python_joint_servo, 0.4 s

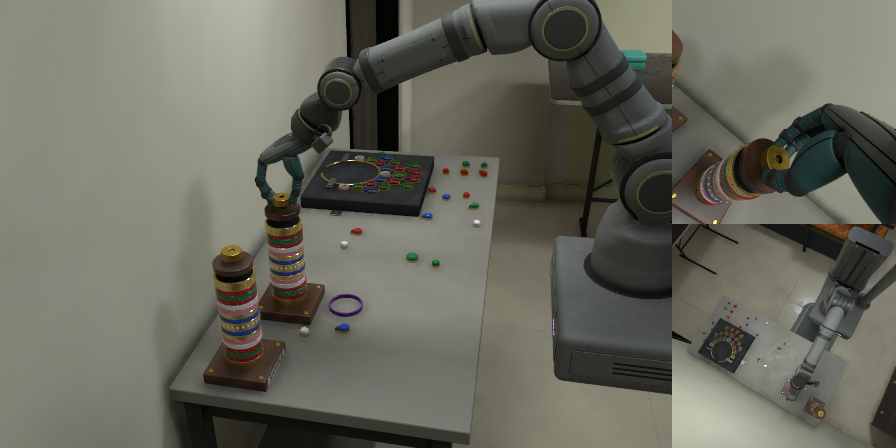R joints -4 27 -2 87 -3 30 7, 611 27 214, -1 1 -100, 100 -5 -1, 22, tips 12 22 104, 18 57 105, 4 56 105. Torso joints 537. Base. Camera 262 980 709, 23 -85 -48, -97 -24 -4
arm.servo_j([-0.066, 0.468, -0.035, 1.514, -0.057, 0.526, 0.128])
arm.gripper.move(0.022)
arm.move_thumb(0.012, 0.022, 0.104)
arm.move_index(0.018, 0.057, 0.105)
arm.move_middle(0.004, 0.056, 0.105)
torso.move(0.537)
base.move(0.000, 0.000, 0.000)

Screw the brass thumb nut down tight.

arm.servo_j([-0.536, 0.731, -0.522, 1.192, -0.288, 1.042, 1.294])
arm.gripper.move(0.007)
arm.move_thumb(0.015, 0.035, 0.101)
arm.move_index(0.017, 0.047, 0.102)
arm.move_middle(0.004, 0.050, 0.103)
